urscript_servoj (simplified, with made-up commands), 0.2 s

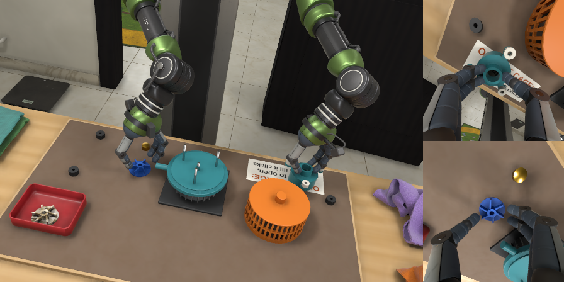R joints -20 0 70 -44 -69 -85, 430 -168 46, 1 -2 -100, -51 86 -2, 48, tips 0 -33 145, 12 32 146, -12 32 147. L joints 10 7 67 38 -75 85, 476 235 72, -1 5 -100, 26 -96 -5, 26, tips 0 22 145, 12 -21 146, -12 -21 146. Torso joints 823. Base. Camera 1149 -153 740, -74 16 -65, 10 99 12
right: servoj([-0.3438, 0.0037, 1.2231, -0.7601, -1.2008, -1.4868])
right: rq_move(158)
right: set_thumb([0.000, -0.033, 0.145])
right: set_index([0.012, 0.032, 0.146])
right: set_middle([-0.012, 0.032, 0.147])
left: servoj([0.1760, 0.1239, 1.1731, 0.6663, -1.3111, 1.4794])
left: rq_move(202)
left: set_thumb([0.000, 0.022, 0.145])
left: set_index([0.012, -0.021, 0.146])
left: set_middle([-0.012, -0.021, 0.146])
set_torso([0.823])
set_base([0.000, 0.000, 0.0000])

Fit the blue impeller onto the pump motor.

right: servoj([-0.3448, 0.0227, 1.1524, -0.7738, -1.1640, -1.4460])
right: rq_move(153)
right: set_thumb([0.000, -0.034, 0.145])
right: set_index([0.012, 0.034, 0.146])
right: set_middle([-0.012, 0.034, 0.147])
left: servoj([0.1760, 0.1234, 1.1748, 0.6662, -1.3119, 1.4800])
left: rq_move(232)
left: set_thumb([0.000, 0.014, 0.142])
left: set_index([0.012, -0.014, 0.144])
left: set_middle([-0.012, -0.015, 0.144])
